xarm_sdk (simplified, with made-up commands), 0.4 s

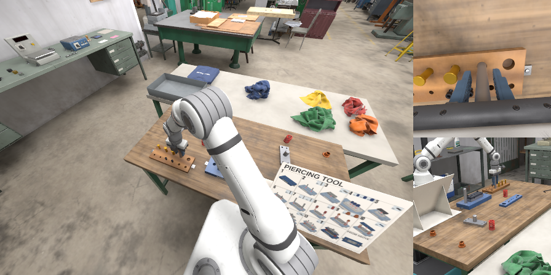R 320 512 65, -1 -1 -100, 5 -100 1, 34. Base. Camera -8 182 766, 56 26 -79, 42 -91 0
arm.set_servo_cartesian([320.5, 511.7, 65.5, 179.4, 0.3, 2.7])
arm.set_gripper_position(266)
base.move(0.0, 0.0, 0.0)

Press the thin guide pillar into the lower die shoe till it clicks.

arm.set_servo_cartesian([320.7, 511.9, 60.2, 179.5, 0.3, 2.7])
arm.set_gripper_position(4)
base.move(0.1, 0.0, 0.0)
